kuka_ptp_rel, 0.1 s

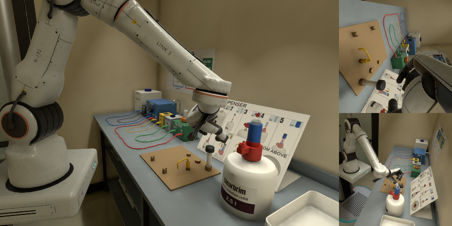R joints 15 18 111 -94 -77 21, 633 63 926, 65 27 -71, -40 92 -1, 29, tips 23 31 155, 23 101 156, 9 61 106, -14 57 94, -30 56 85. Torso joints 444. Base. Camera 353 -560 1182, 17 96 -24, 99 -17 2

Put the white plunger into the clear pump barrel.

PTP_REL {A1 -0.48, A2 1.52, A3 -0.32, A4 0.44, A5 -0.23, A6 -1.74}
GRIP(28.7)
